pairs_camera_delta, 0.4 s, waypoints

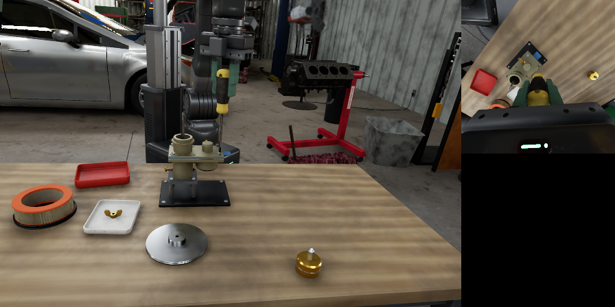R -15 -148 730, -7 92 39, 85 26 -46, 31. Base. Camera 439, 7 -92 -39

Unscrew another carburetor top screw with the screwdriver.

position x=+0 y=-7 z=-3 rotation rx=+1.1 ry=-14.7 rz=-6.2 grip=-10 | base forward=+0 left=+0 turn_left=+0.0
